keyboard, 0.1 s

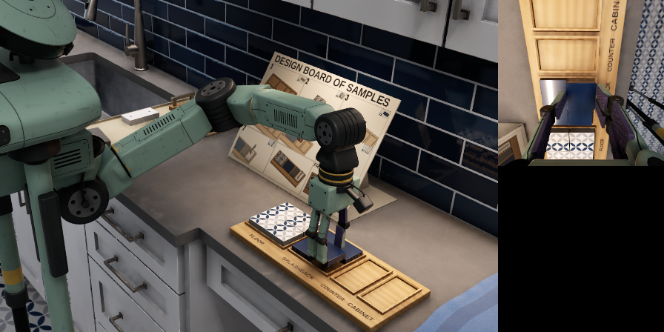R 173 705 1038, 0 100 0, -77 0 -63, 49. Base. Camera 1681, 1 46 89, 100 -3 0

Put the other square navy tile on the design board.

> f2 x8
